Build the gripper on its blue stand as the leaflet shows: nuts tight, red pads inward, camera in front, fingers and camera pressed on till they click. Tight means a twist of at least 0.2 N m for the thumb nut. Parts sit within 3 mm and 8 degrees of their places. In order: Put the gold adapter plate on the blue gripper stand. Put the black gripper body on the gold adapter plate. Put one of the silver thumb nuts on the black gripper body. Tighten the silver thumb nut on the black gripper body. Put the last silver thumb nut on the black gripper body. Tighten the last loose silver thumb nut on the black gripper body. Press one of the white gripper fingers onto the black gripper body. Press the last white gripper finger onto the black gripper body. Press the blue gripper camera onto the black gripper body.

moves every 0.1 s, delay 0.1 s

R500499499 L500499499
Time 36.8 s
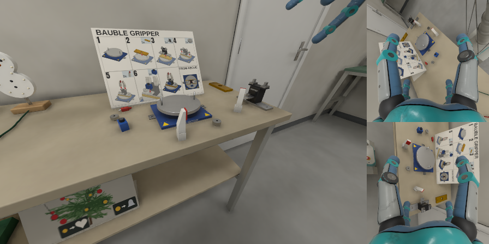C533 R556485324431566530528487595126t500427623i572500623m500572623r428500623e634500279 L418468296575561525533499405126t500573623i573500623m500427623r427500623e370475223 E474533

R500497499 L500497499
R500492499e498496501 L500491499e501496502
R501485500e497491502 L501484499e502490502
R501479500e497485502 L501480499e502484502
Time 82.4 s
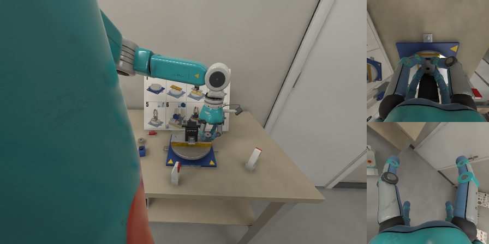C533 R601485177524566571597487479126t500427623i572500623m500572623r428500623e564504099 L524574339498600499567501426020t500516623i515500623m500483623r482500623e455508352 E560533

L499505500
L499505500i479500488
hold
hold
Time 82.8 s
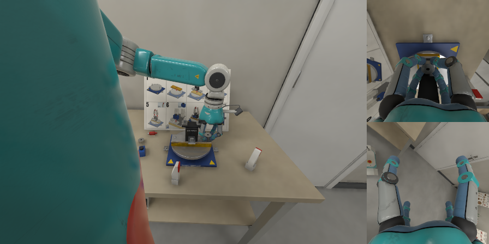C533 R601485177524566571597487479126t500427623i572500623m500572623r428500623e564504100 L524574339498600499567501426019t500516622i515500622m500483623r482500622e455508352 E560533

L499502500t500493497i489500495m500512495r512500495
L500499500t500500501i499500500m500501500r501500500
L500499500500500500500t500501500i501500500m500499500r499500500
Lt500502500i502500500m500498500r498500500
L499498499501500502500t500503499i503500499m500497499r497500499
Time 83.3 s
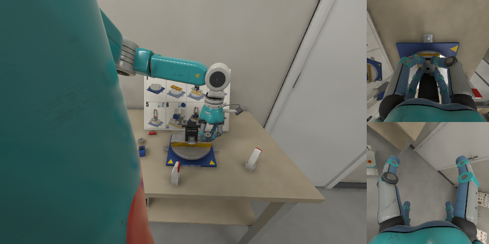C533 R601485177524566571597487479126t500427623i572500623m500572623r428500623e564504099 L524574339498600499567501426023t500517623i516500623m500481623r479500623e455508352 E560533

L499496499501500506500t500508500i510500500m500492500r492500500
L501497500500500510500t500517500i520500500m500484500r484500500
L502499501498499511500t500523500i525500500m500478500r478500500
L502501501497499509500t500521500i522500500m500479500r480500500
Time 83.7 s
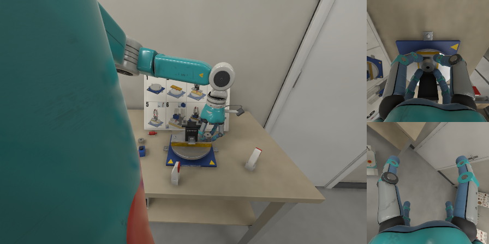C533 R601485177524566571597487479126t500427623i572500623m500572623r428500623e564504099 L524573339486599499567509426055t500535623i534500623m500466623r465500623e461508352 E560533

L502501501497500507500
L503501502497500505500r494500500
L504502503497500504500
L504503504497500504500
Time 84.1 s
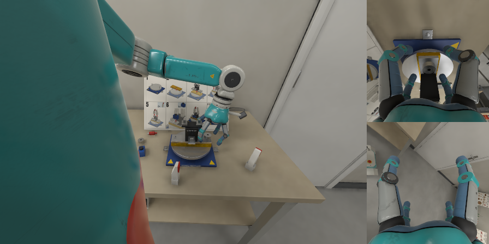C533 R601485177524566571597487479126t500427623i572500623m500572623r428500623e564504099 L525575339477597495566511426081t500547623i547500623m500453623r453500623e466509351 E560533

L504503505497500504500
L503503504497500504500
L502502503497500504500
L502502502497500503500
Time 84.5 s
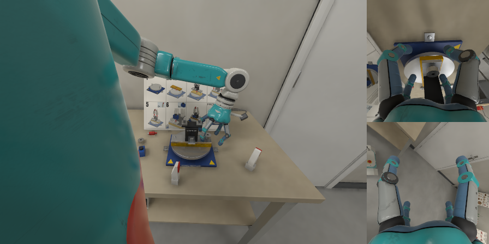C533 R601485177524566571597487479126t500427623i572500623m500572623r428500623e564504099 L526576341472595491565512425081t500547623i547500623m500452623r453500623e471509350 E560533

L503502502497499503500
L503503503497499504500
L502502502497500504500
L501501501
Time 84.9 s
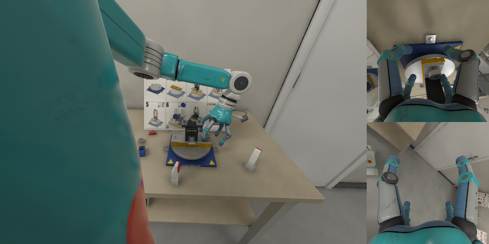C533 R601485177524566571597487479126t500427623i572500623m500572623r428500623e564504099 L527578342466593486565512425081t500547623i547500623m500452623r453500623e475510348 E560533

hold
hold
hold
L501499515
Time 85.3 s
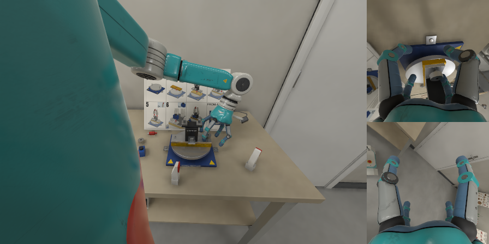C533 R601485177524566571597487479126t500427623i572500623m500572623r428500623e564504099 L528578342465593485565512425081t500547623i547500623m500452623r453500623e476510348 E560533

L503499528
L506498525
L510498514
L514499500r505500500
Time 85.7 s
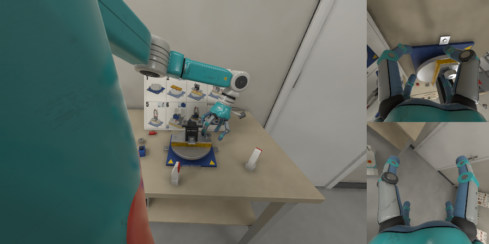C533 R601485177524566571597487479126t500427623i572500623m500572623r428500623e564504099 L531578351465593485565512425081t500547623i547500623m500452623r451500623e480508348 E560533

L515499490
L513499479
L508500474
L498501477r493500501e495509497
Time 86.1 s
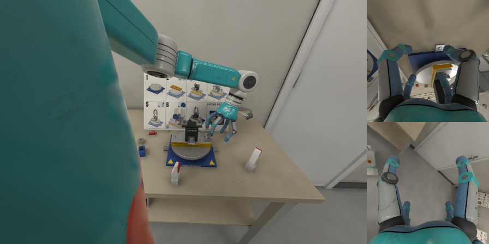C533 R601485177524566571597487479126t500427623i572500623m500572623r428500623e564504099 L535578345465593485565512425081t500547623i547500623m500452623r459500623e484509345 E560533

L490500487r491500500e488508501
L485499500r496500500
L484499510
L487499519
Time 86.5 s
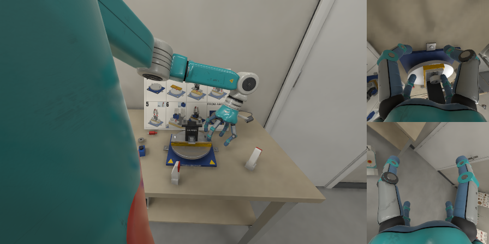C533 R601485177524566571597487479126t500427623i572500623m500572623r428500623e564503099 L531578343466593485565512425082t500547623i547500623m500452623r448500623e479510347 E560533

L491498525r504500500
L500498521r509500500
L509498513r511500500
L514498499r505500500
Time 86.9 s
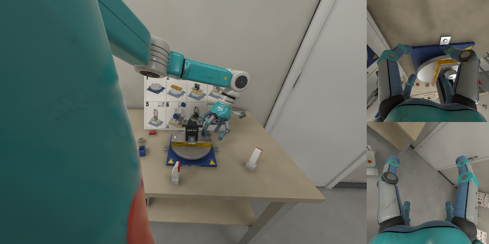C533 R601485177524566571597487479126t500427623i572500623m500572623r428500623e564503099 L530578351466593485565512425081t500547623i547500623m500452623r452500623e480508347 E560533

L515498489
L512499481r499500500
L507500476r495500500
L499500478r491500501
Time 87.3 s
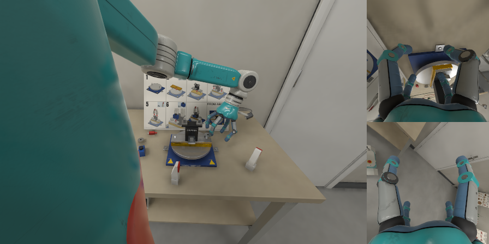C533 R601485177524566571597487479126t500427623i572500623m500572623r428500623e564503099 L535577345465593485565512425082t500548623i547500623m500452623r460500622e484509345 E560533

L490500486r490500501
L485500499r496500500
L484499510r499500500
L487499518
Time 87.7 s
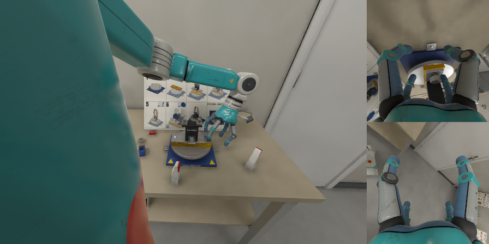C533 R601485177524566571597487479126t500427623i572500623m500572623r428500623e564503099 L531578343466593485565512425082t500548623i547500623m500452623r448500623e479510347 E560533

L491499524r505500500
L500498522r509500500
L509498514r511500500
L514499500
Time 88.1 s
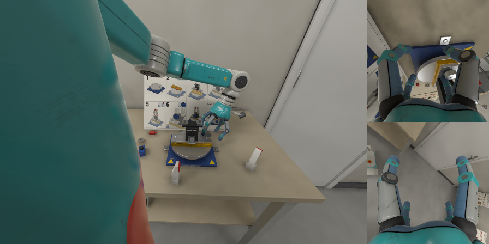C533 R601485177524566571597487479126t500427623i572500623m500572623r428500623e564503099 L530578351466593485565512425081t500547623i547500623m500452623r452500623e480508348 E560533

L515498489
L512499480r499500500
L507500476
L499500478r491500501
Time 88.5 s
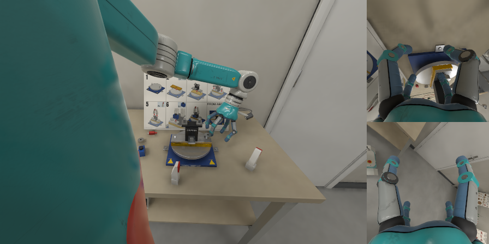C533 R601485177524566571597487479126t500427623i572500623m500572623r428500623e564503099 L535578345465593485565512425082t500547623i547500623m500452623r460500623e484509345 E560533

L490499486r490500500e488507500
L485499499r495500500
L484500510r498500500
L487499519r501500500
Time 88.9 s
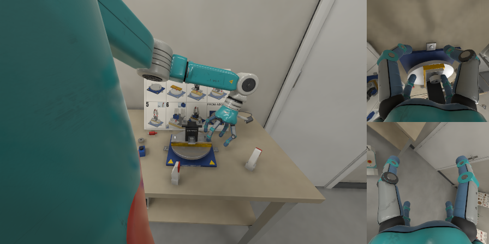C533 R601485177524566571597487479126t500427623i572500623m500572623r428500623e564504099 L531578343466593485565512425082t500548623i547500623m500452623r448500623e479511347 E560533

L491498525
L500498522r509500500
L509498513r510500500
L514499499r505500500
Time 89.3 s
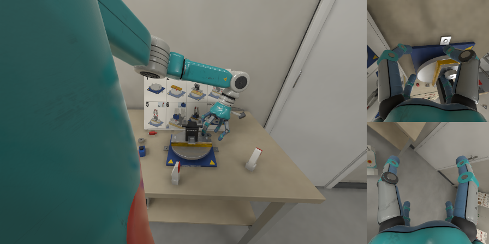C533 R601485177524566571597487479126t500427623i572500623m500572623r428500623e564504099 L530578351466593485565512425081t500547623i547500623m500452623r452500623e480509347 E560533

L515499489r501500500
L513499480r498500500
L508500475
L498500478r491500501
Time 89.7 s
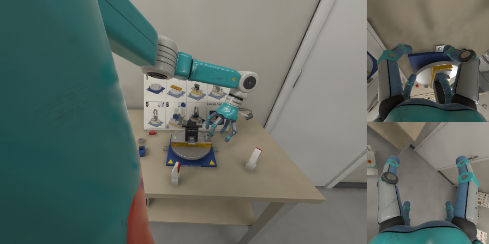C533 R601485177524566571597487479126t500427623i572500623m500572623r428500623e564504099 L535578345465593485565512425082t500548623i547500623m500452623r459500622e484509345 E560533

L489500487r490500501
L485499500r497500500
L485499510
L487499518
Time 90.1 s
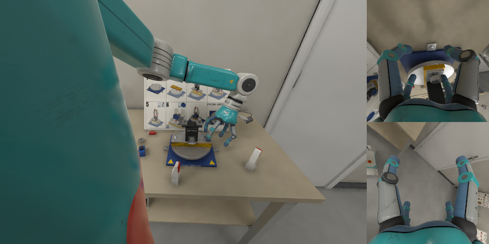C533 R601485177524566571597487479126t500427623i572500623m500572623r428500623e564504099 L531579343466593485565512425082t500548623i547500623m500452623r448500623e479510347 E560533

L491499524r505500500
L500498521r509500500
L509498514r511500500
L514498500r508500500
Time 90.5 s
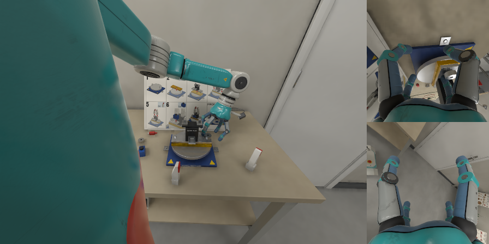C533 R601485177524566571597487479126t500427623i572500623m500572623r428500623e564504099 L530579351466593485565512425081t500547623i547500623m500452623r451500623e480508347 E560533

L515498489
L512499481r500500501
L507500476r495500501
L499500478r492500501
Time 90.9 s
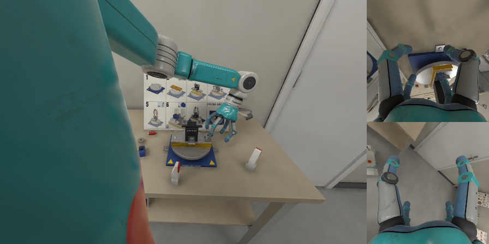C533 R601485177524566571597487479126t500427623i572500623m500572623r428500623e564504099 L535578344465593485565512425082t500548623i547500623m500452623r458500623e484509345 E560533

L489500486r490500500e487508501
L480498495r495500500
L476498501
L484498502
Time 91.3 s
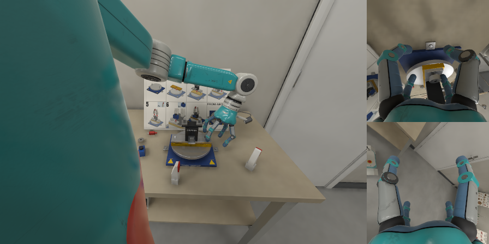C533 R601485177524566571597487479126t500427623i572500623m500572623r428500623e564504099 L529578342466593486565512425082t500548623i547500623m500452623r451500623e477511347 E560533

Lr501500500
L500498499
hold
L500499502
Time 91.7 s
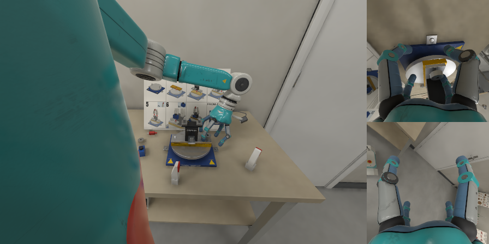C533 R601485177524566571597487479126t500427623i572500623m500572623r428500623e564504099 L527578342466593485565512425082t500547623i547500623m500452623r452500623e475511348 E560533

L502499514
L504499525
L508499524
L511499514r505500500
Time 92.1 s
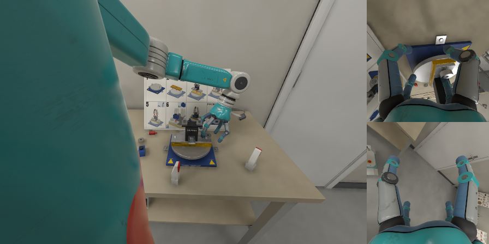C533 R601485177524566571597487479126t500427623i572500623m500572623r428500623e564504099 L529578350465593485565512425082t500547623i547500623m500452623r449500623e479509348 E560533

L514499500
L515499489r504500499
L513499480
L507500475r497500500
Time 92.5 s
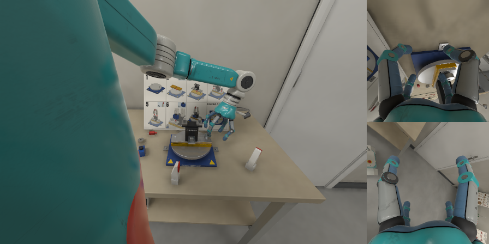C533 R601485177524566571597487479126t500427623i572500623m500572623r428500623e564504099 L535578348466593485565512425081t500547623i547500623m500452623r459500622e484509345 E560533

L498500478r493500501
L490499487r492500501
L486499500r497500500
L484499510
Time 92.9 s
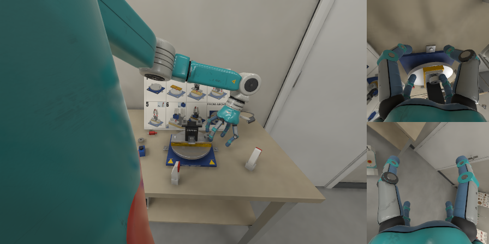C533 R601485177524566571597487479126t500427623i572500623m500572623r428500623e564504099 L533578342466593485565512425082t500548623i547500623m500452623r452500623e481510346 E560533

L486499519
L490498525
L500498522r509500500
L509498513r511500500
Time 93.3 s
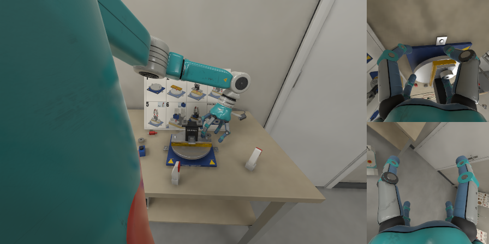C533 R601485177524566571597487479126t500427623i572500623m500572623r428500623e564504099 L529578350466593485565512425082t500547623i547500623m500452623r448500623e479508348 E560533

L514499500r508500500
L515498489
L512499481r501500501
L507500476r497500501
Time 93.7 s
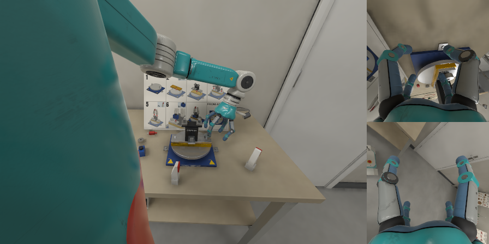C533 R601485177524566571597487479126t500427623i572500623m500572623r428500623e564504099 L535578348465593485565512425082t500547623i547500623m500452623r460500622e484508346 E560533

L499500478r493500501
L490499486r491500501
L486499500r495500500e485504503
L484499511
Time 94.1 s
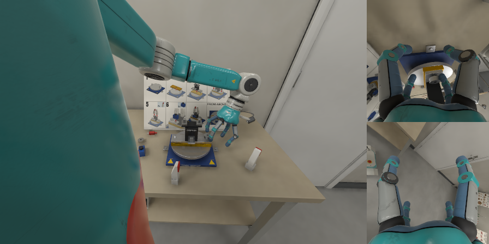C533 R601485177524566571597487479126t500427623i572500623m500572623r428500623e564504099 L533578342466593485565512425082t500548623i547500623m500452623r452500624e481510346 E560533

L486499520
L489498526
L499498523r509500500
L509498513r510500499
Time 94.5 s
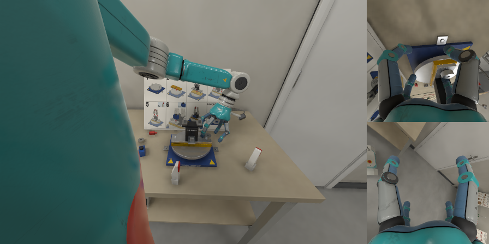C533 R601485177524566571597487479126t500427623i572500623m500572623r428500623e564504099 L529578351466593485565512425082t500547623i547500623m500452623r450500623e478509348 E560533

L515498499r504500500
L516499488r501500500
L513499480r498500500
L508500474
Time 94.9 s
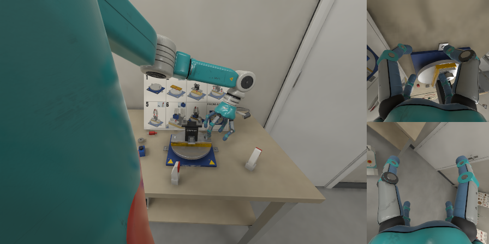C533 R601485177524566571597487479126t500427623i572500623m500572623r428500623e564504099 L535578348466593485565512425082t500547623i547500623m500452623r459500623e484509345 E560533

L499500477r492500501
L490499486r492500501
L485499501r498500500
L484499512
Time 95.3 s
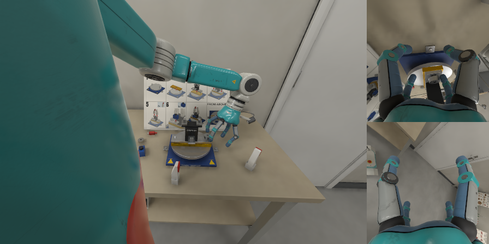C533 R601485177524566571597487479126t500427623i572500623m500572623r428500623e564504099 L532578342466593485565512425082t500548623i547500623m500452623r451500623e481510346 E560533

L486499519r502500500
L489498526
L499498523r510500500
L508498513r511500500
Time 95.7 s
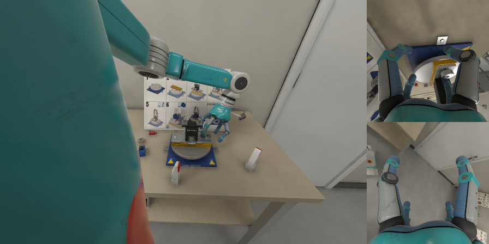C533 R601485177524566571597487479126t500427623i572500623m500572623r428500623e564504099 L529578351466593485565512425082t500547623i547500623m500452623r450500623e479508348 E560533

L514499498r504500500
L516498488r499500500
L513499480
L509500474
